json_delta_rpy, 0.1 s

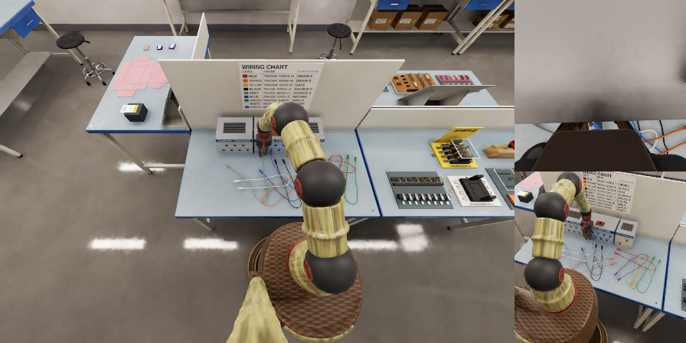R 696 152 50, 2 0 -100, 1 -100 0, 20. Base. Head 0 63. Camera 45 194 1084, 45 0 -90, 0 -100 0

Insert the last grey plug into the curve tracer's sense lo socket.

{"arm": {"grip": 0.19}}
